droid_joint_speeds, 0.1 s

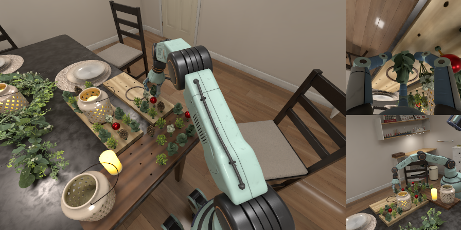R joints 23 50 57 17 58 -131, 624 -228 69, 18 12 -98, -18 98 9, 56, tips 0 -36 146, 31 18 146, -31 18 146. Torso joints 191. Base. Head -42 50. Camera 34 158 676, 48 -43 -76, -67 -74 0

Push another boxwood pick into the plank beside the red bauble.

[0.00, -0.05, 0.01, -0.01, 0.04, 0.01, 0.60, 0.000, -0.009, 0.001, 0.000, 0.000, 0.000, 0.000, 0.000, 0.000, 0.000, 0.000, 0.000, 0.00, 0.00, 0.00]
